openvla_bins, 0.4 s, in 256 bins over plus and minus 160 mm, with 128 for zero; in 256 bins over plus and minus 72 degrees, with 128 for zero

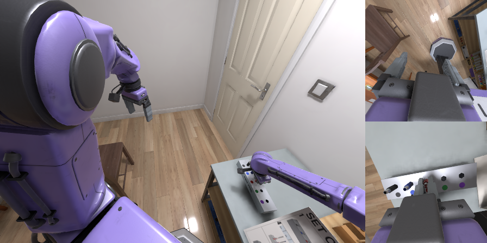R 411 314 660, 34 67 66, 11 67 -73, 12. L -185 -33 530, 0 73 68, 86 35 -37, 94. Base. Camera 758, 0 -74 -68

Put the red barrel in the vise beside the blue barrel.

128 128 128 128 128 128 87 128 128 128 128 128 128 255 128 128 128
